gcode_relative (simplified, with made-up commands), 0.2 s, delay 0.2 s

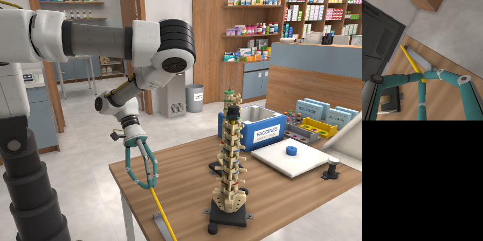R 336 -242 98, -3 -70 -71, 3 71 -70, 4, tips 0 -7 198, 8 3 199, -9 4 199. Base. Camera 111 -860 566, 46 81 -36, 87 -50 -3

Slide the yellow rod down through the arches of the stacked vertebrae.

G91 G1 X20.1 Y13.6 Z39.6 A4.0 B-1.4 C-0.7 S0.0
M100 (index) -0.6 1.0 -0.2
M100 (middle) 1.1 0.8 0.0
